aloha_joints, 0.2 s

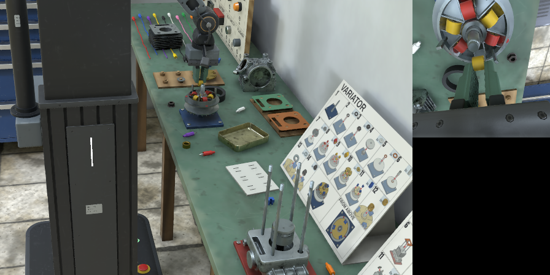R joints 92 18 123 0 42 -93, 49 -361 128, 0 5 -100, -3 100 5, 13. Torso joints 483. Base. Camera -1686 82 946, 83 -23 -50, -23 -97 6
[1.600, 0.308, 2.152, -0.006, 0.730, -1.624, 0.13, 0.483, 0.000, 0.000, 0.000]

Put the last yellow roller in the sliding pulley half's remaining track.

[1.600, 0.332, 2.157, -0.008, 0.699, -1.635, 0.00, 0.483, 0.000, 0.000, 0.000]
